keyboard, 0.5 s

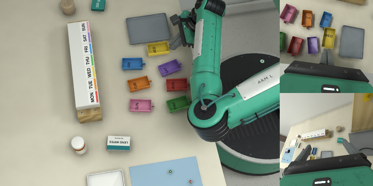R -61 964 998, -66 62 -42, -31 29 91, 110. L 90 1186 773, -48 87 -6, -14 -1 99, 1. Camera 1245, -2 89 45, 100 2 0

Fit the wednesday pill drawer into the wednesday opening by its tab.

L> a79 r18 s57 x1
